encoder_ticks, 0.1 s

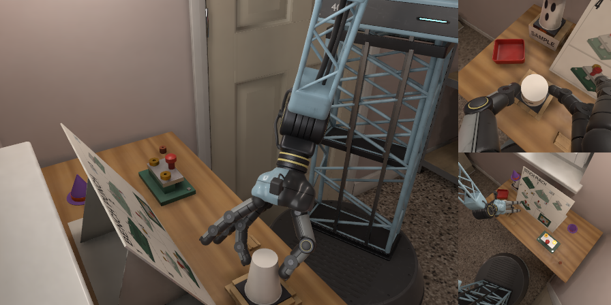R joints -15 67 -13 128 -10 -55 105, 641 39 812, 63 10 -77, 15 -99 0, 54, tips 0 -40 176, 30 116 164, 0 37 178, -30 116 164. Torso joints 675. Base. Camera 1122 295 1392, -69 -49 -53, -57 82 -1
1872,2809,1902,3505,1938,1423,3239,54,0,-40,176,30,116,164,0,37,178,-30,116,164,675,0,0,2048

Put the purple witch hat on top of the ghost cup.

1873,2809,1902,3505,1937,1423,3239,67,0,-47,176,30,120,161,0,45,178,-30,120,161,675,0,0,2048
